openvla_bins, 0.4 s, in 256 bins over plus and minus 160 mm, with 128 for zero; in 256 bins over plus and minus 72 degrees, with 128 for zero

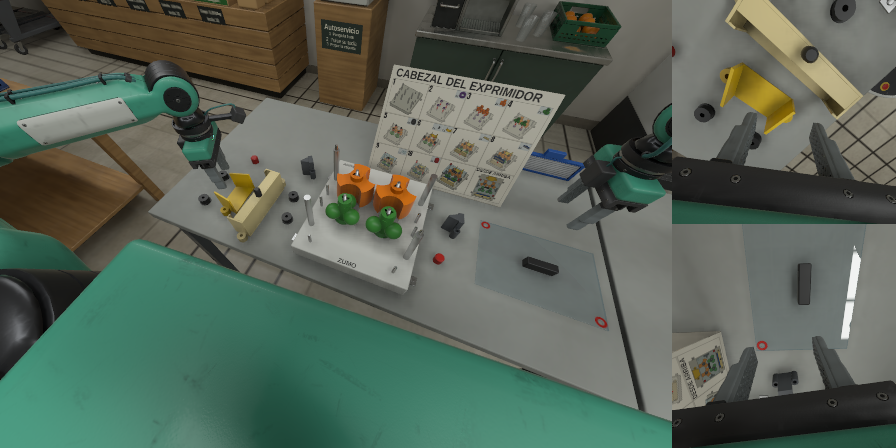R 484 -28 478, 0 55 84, -24 81 -53, 59. L -286 -124 586, 1 54 84, 14 83 -54, 57. Base. Camera 1387, 0 -54 -84

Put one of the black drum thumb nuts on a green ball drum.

128 128 128 128 128 128 137 67 135 165 128 123 120 132 128 128 128
